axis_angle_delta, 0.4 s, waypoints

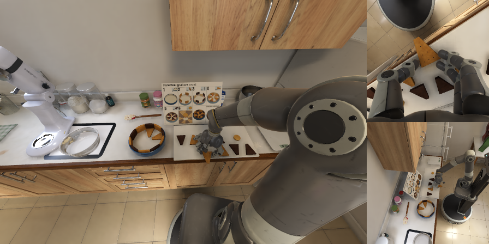R 412 93 43, 0 0 -100, 39 92 0, 41, tips 0 -33 176, 30 32 178, 0 31 178, -30 111 167. Base. Head 11 47. Camera 18 171 695, 67 13 -73, 18 -98 0

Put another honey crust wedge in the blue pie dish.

position: -2.7 -0.1 0.6; rotation: -0.02 -0.05 1.00 18.3; gripper: 4.5; thumb: 0.0 -0.3 0.0; index: 0.0 0.2 0.0; middle: 0.0 0.2 0.0; ring: 0.0 1.2 -0.9
base: 0.0 0.0 0.0
head: -0.1 0.0
